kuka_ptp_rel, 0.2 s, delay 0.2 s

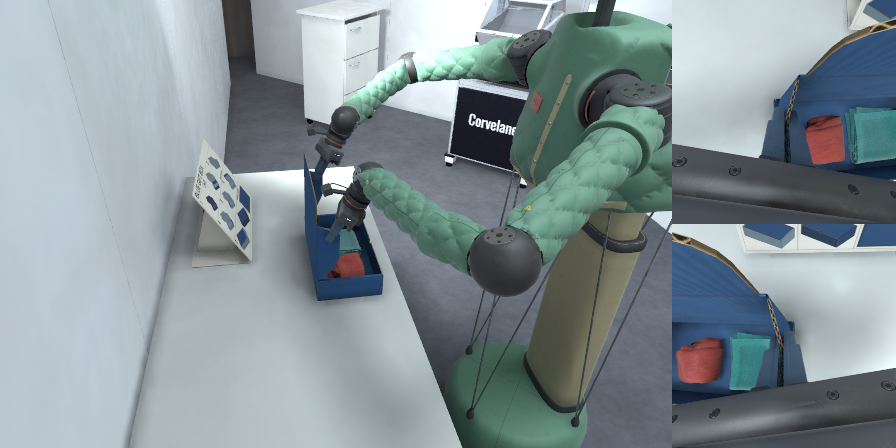R joints 56 62 -72 119 50 -65 45, 736 -294 225, 47 12 -87, 25 -97 0, 3. L joints 77 40 -96 117 46 -71 71, 736 61 227, 47 -11 -88, -24 -97 -1, 2. Torso joints 852. Base. Camera 885 1196 1013, -12 -83 -55, -99 14 0

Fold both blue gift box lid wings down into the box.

R: PTP_REL {A1 -3.18, A2 0.12, A3 0.07, A4 3.22, A5 -10.22, A6 -1.52, A7 9.72}
R: GRIP(0.0)
L: PTP_REL {A1 -2.07, A2 -0.94, A3 -0.85, A4 2.47, A5 -8.81, A6 -4.76, A7 8.85}
L: GRIP(0.0)
